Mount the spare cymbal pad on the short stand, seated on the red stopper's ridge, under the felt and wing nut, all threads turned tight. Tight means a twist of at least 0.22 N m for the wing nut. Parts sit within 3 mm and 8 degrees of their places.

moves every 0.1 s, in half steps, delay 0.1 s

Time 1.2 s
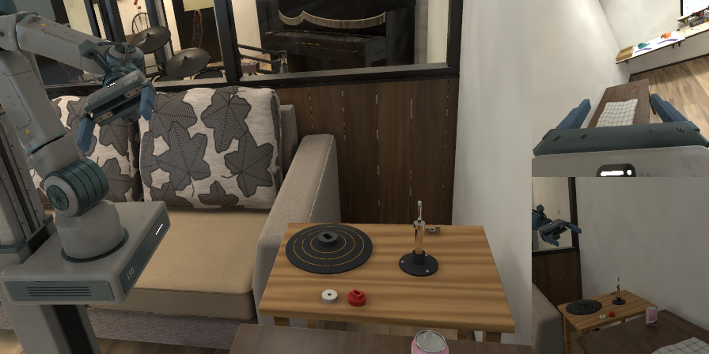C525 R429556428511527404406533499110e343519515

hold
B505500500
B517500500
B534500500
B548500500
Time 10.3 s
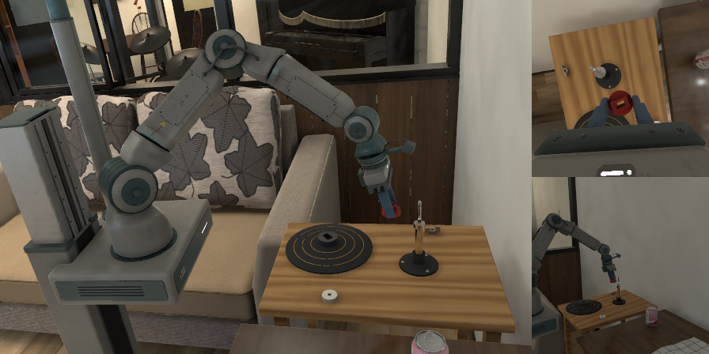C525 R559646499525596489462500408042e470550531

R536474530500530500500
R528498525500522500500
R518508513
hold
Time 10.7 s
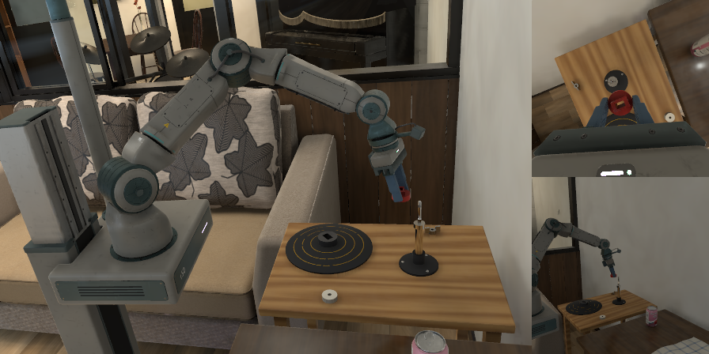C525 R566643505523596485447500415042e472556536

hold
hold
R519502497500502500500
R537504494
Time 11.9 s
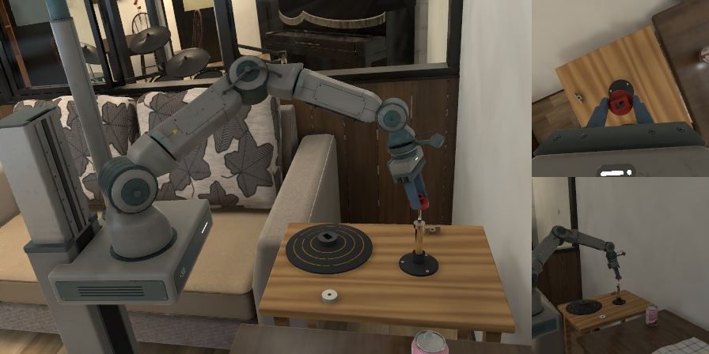C525 R576652503523596484446499416042e481567533

R500548500
R500534500
R498526500
R500524500
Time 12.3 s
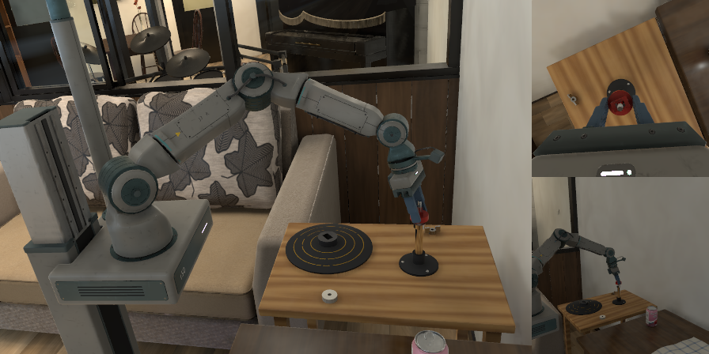C525 R576660503523596484446499416042e483571534

R500516500
hold
hold
R498502500500500500520
hold
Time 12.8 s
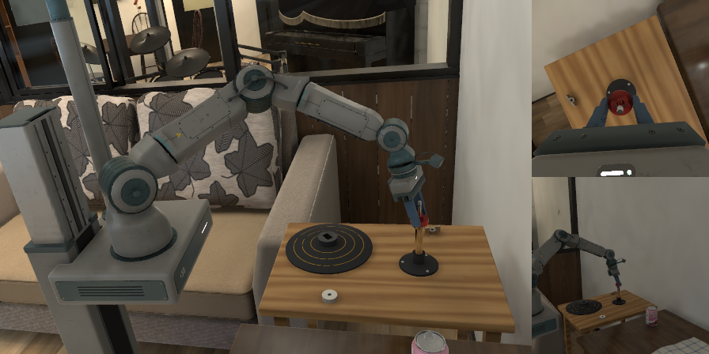C525 R576662503523596484446499416042e483572534

hold
hold
R498488502
R491470505
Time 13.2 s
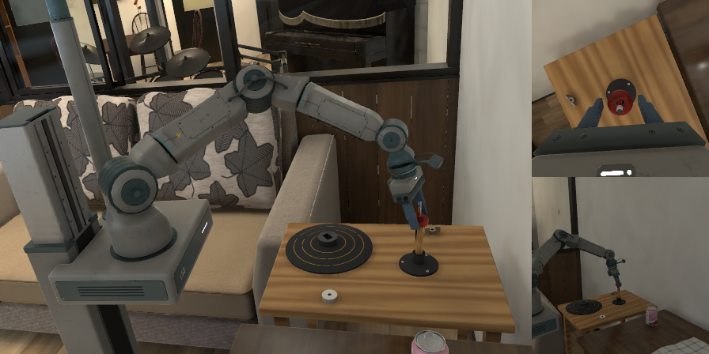C525 R576661503523596484446499416062e483572534

R478462511500494500522
R465470516500482498500e469444503
R451490524500470498500
R443508527500464498500
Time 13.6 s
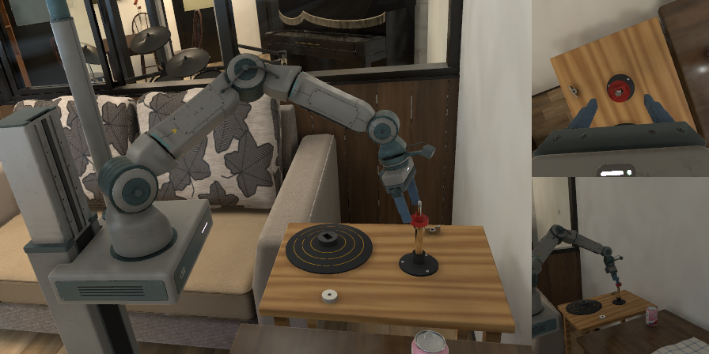C525 R569656506526596487456500410084e477562535

R438520530500462498500
R436522530500462498500
R434522530500462498500
R434522530500462498500
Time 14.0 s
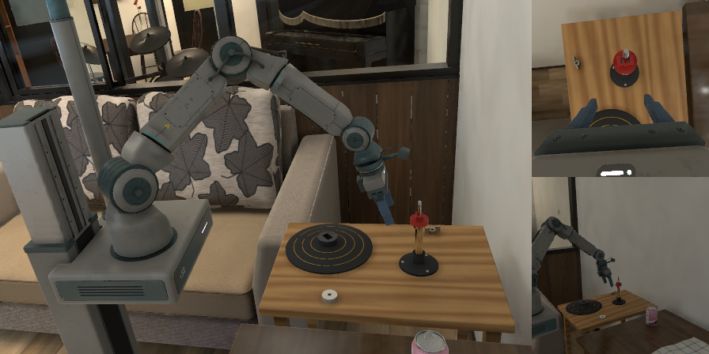C525 R556660513530595495482501402084e470550532

R434524530501462496500
R434524530501462496500
R434522530500462498500
R434522530500460498500
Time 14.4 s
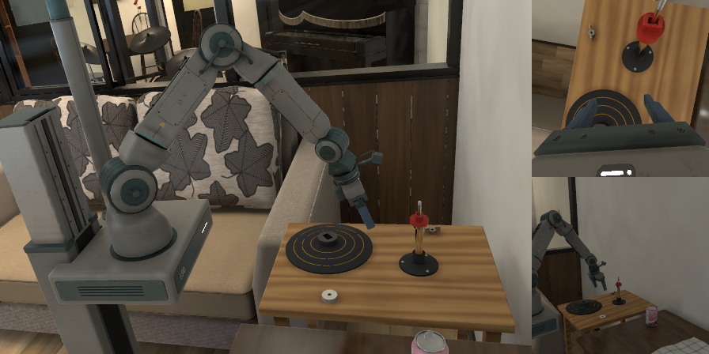C525 R542665519533594504510501400084e467542523

R434524530500460498500
R434524530500462498500
R436526532500462498500
R438528530500462498500
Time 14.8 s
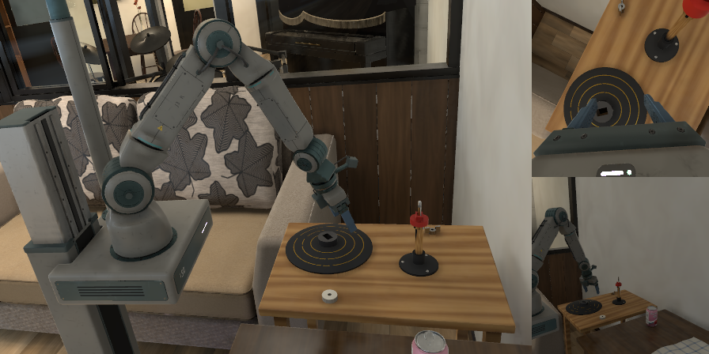C525 R528670526532594513537500407084e468538507

R447534528502460498500
R459540528502460498500
R476542522502464498500
R489542516500472498500
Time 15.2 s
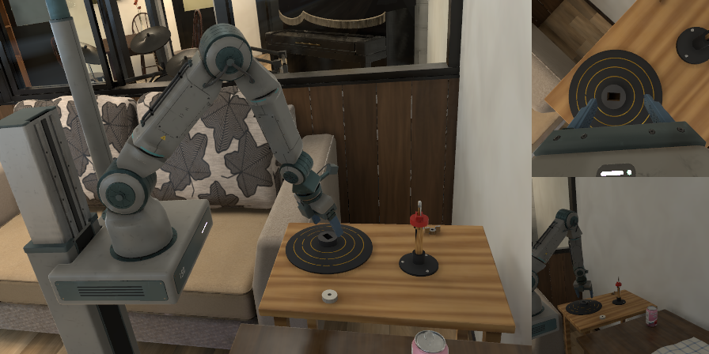C525 R519678531529593523561500421084e474543493

R498530510500480498500
R501514504
hold
R500500500
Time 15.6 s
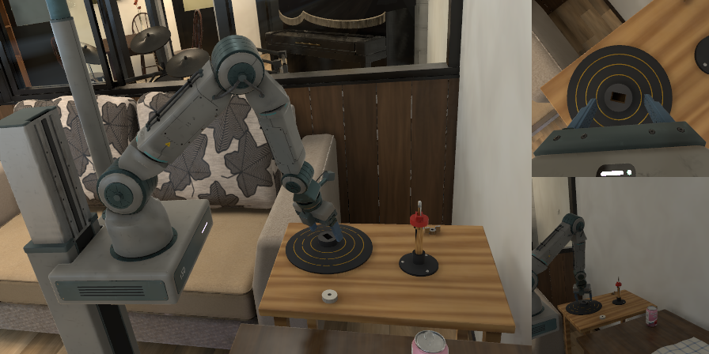C525 R519682532528593525568500427084e478547490

hold
R500508502e508510491
R501520508
R504528511
R504528513
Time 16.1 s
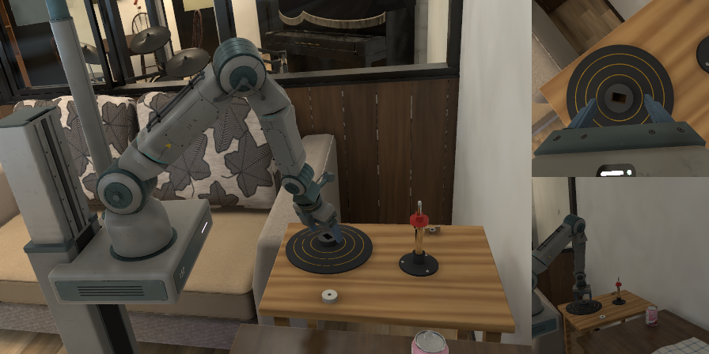C525 R519684533528593525568500426084e481551489

R503520507
hold
hold
hold
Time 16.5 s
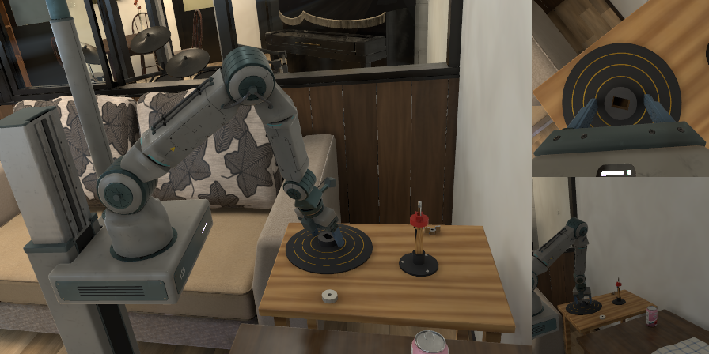C525 R520688534528593525568500426084e482553489

R500500500500500500482
hold
hold
hold
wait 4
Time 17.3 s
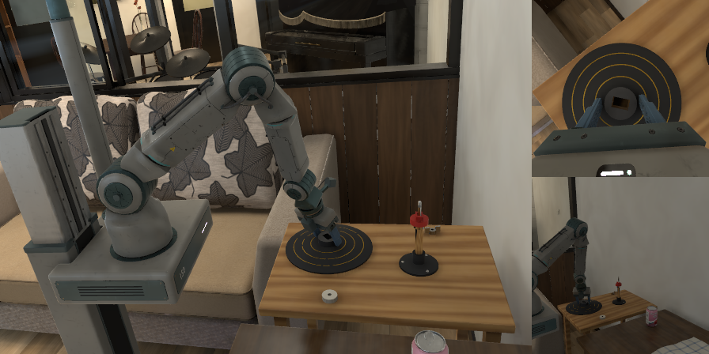C525 R520688534528593525568500426066e482554489

R500500500500500500460
R500500500500500500460
R498500500500500500490
R500500500500500500490
R500500500500500500490
R500500500
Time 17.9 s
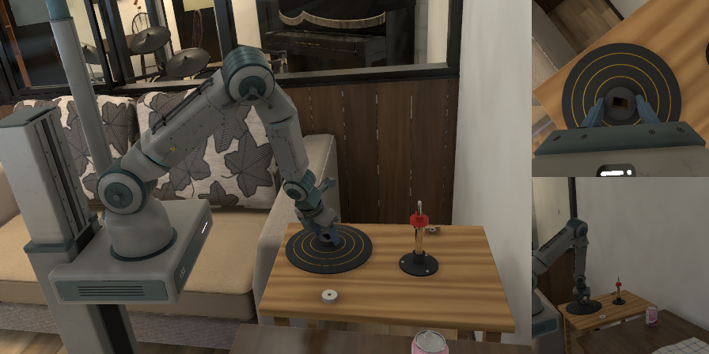C525 R520688534528593525568500426055e483554489

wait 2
R502478498
R505454497500504500500
R513424492500510500500
R522408487500516500500
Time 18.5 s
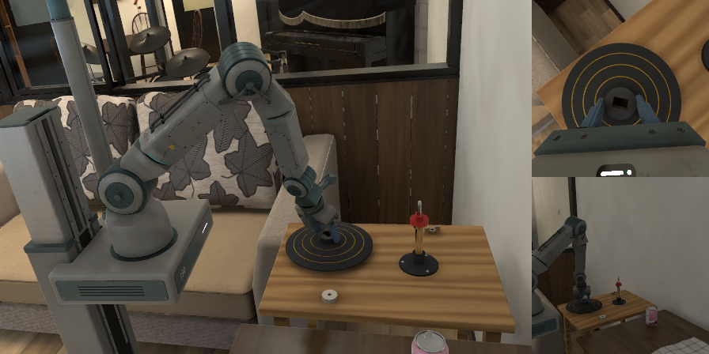C525 R521682534528593525566500425055e477546493

R531396485500520500500
R531392483500522498500
R535390482500522498500
R538394478500524498500
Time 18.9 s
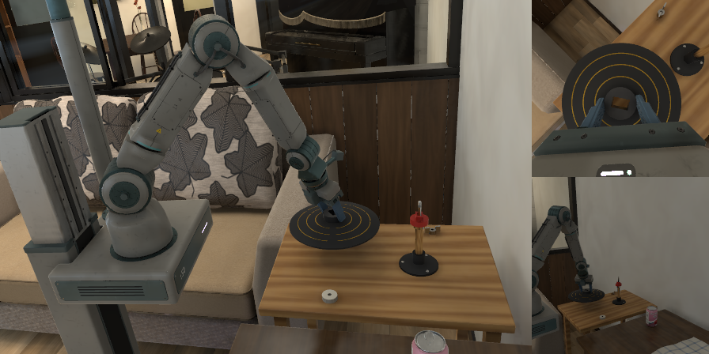C525 R526664531530593521557500418055e464534505

R549402474500524498500e448476542
R560412465500526500500e471488528
R574428456500526500500e496504522
R583446453500526498500e517518519
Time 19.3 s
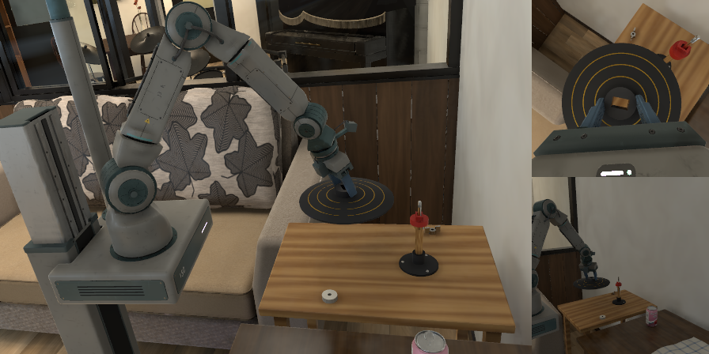C525 R538642524534593515539501408055e453529516

R589468450498526498500e538530514
R596482447498526498500
R598492445500524498500
R594498447500522498500
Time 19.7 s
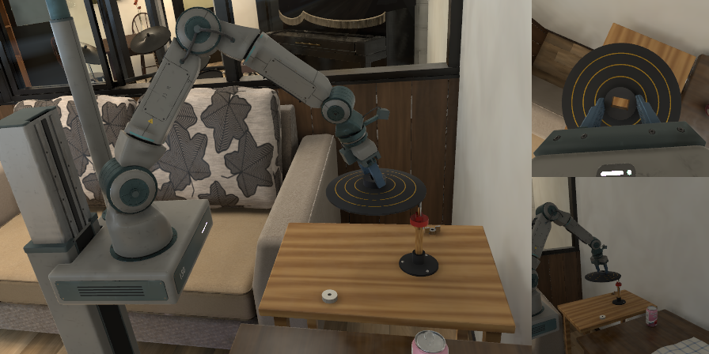C525 R557636514536593508521500402055e463537519

R583508451500520500500
R567518460500518500500
R549524474500514498500
R529520483500510498500
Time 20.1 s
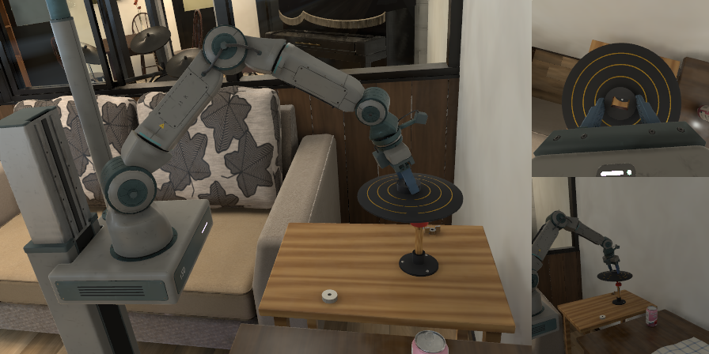C525 R572639505536593503508500400055e472546519

R513510492
R505502497
hold
hold
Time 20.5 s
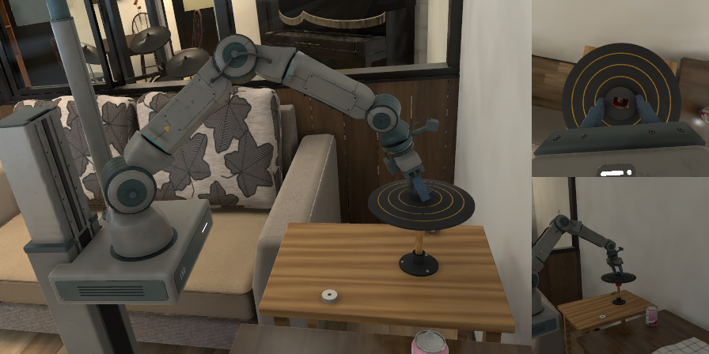C525 R576642503537593502504500400055e476550518

hold
hold
R498496500
R496496499
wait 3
R500512502498500500500
